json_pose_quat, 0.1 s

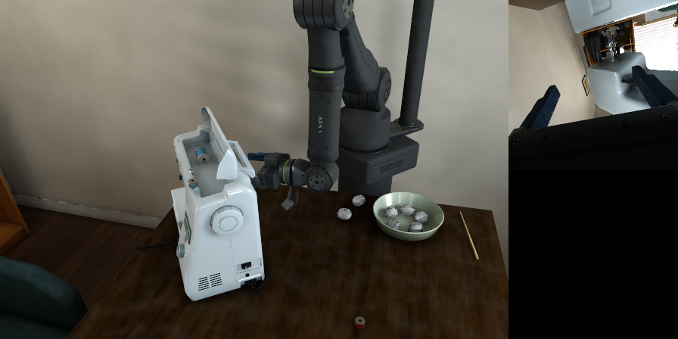R 422 -7 155, 62 -78 -9, 78 62 0, 110. Camera 758 861 726, -33 -78 -53, -90 44 -8
{"arm": {"position": [0.422, -0.007, 0.155], "rotation": [0.607, 0.320, 0.665, -0.295], "gripper": 0.110}}

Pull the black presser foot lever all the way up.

{"arm": {"position": [0.388, 0.024, 0.155], "rotation": [0.608, 0.320, 0.665, -0.294], "gripper": 0.109}}
